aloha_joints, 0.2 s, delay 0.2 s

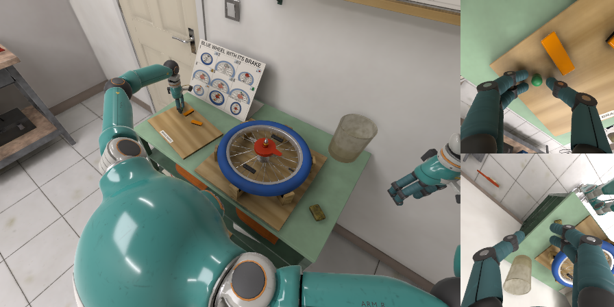R joints 113 85 -66 81 -76 112 65, 498 -398 304, 0 0 -100, -77 63 0, 40, tips 0 -29 146, 12 28 147, -12 28 147. L joints 77 86 -71 60 -77 77 -140, 505 594 29, 1 -1 -100, -66 -75 0, 28, tips 0 23 146, 12 -22 146, -12 -21 146. Torso joints 432. Base. Camera -11 -248 820, 46 42 -78, 68 -74 0
[1.342, 1.498, -1.235, 1.038, -1.347, 1.339, -2.449, 0.22, 0.000, 0.023, 0.146, 0.012, -0.022, 0.146, -0.012, -0.021, 0.146, 1.976, 1.488, -1.153, 1.420, -1.330, 1.955, 1.136, 0.32, 0.000, -0.029, 0.146, 0.012, 0.028, 0.147, -0.012, 0.028, 0.147, 0.432, 0.000, 0.000, 0.000]

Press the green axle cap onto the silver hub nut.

[1.341, 1.497, -1.235, 1.037, -1.347, 1.337, -2.449, 0.15, 0.000, 0.018, 0.146, 0.012, -0.018, 0.146, -0.012, -0.017, 0.146, 1.975, 1.489, -1.153, 1.421, -1.331, 1.955, 1.135, 0.32, 0.000, -0.029, 0.146, 0.012, 0.029, 0.147, -0.012, 0.028, 0.147, 0.432, 0.000, 0.000, 0.000]
